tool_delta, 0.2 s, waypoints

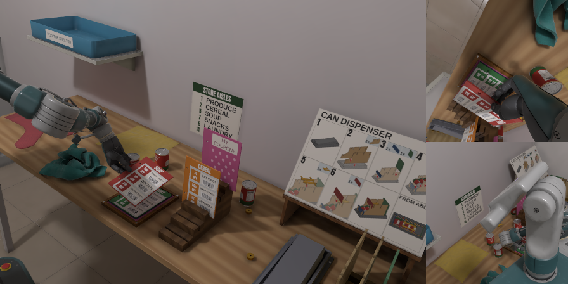R -232 745 1118, 80 26 -55, -11 95 29, 0, tips 14 39 124, 23 53 126, 6 52 125, -10 42 56, -22 42 51. Base. Camera 861, 5 47 88, 100 -10 0

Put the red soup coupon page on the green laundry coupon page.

R494511497495503477501t504521492i497488495m500491495r500500500l500500500 B500500500
